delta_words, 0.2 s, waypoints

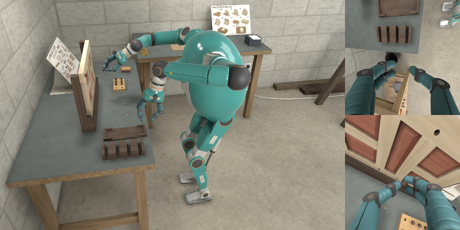R -396 707 1517, -81 57 -15, -46 -46 76, 4, tips 0 -10 145, 12 11 146, -12 11 146. L -102 683 964, -27 96 -6, 95 28 16, 27, tips 0 23 146, 12 -22 147, -12 -22 147. Base. Camera 1703, 1 57 82, 100 -1 0

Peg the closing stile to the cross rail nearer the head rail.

R left 12 up 34 near 32 tipnear 5 cw 1 tipleft 12 close 4t500508497i500493497m500494497 L right 0 open 1t500501500i500500500m500500500 B500500500
